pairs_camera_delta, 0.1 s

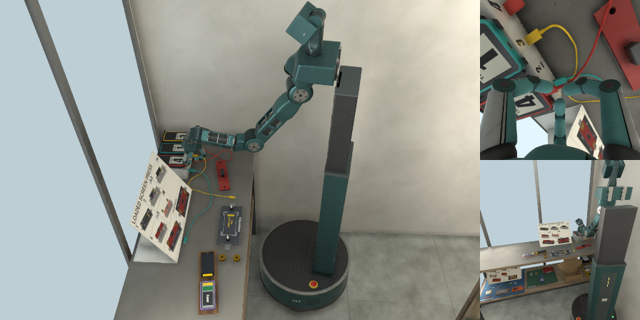R -235 1 2276, -1 69 72, 47 64 -60, 23, tips 0 -21 136, 13 7 135, -20 12 137. Base. Camera 1646, -5 -72 -69

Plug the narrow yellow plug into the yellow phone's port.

position x=+10 y=-6 z=-16 rotation rx=-6.2 ry=-0.4 rz=+10.2 grip=-1 thumb thumb_x=+0 thumb_y=+0 thumb_z=+0 index index_x=+4 index_y=+2 index_z=+1 middle middle_x=+3 middle_y=-2 middle_z=+0 | base forward=+0 left=+0 turn_left=+0.0
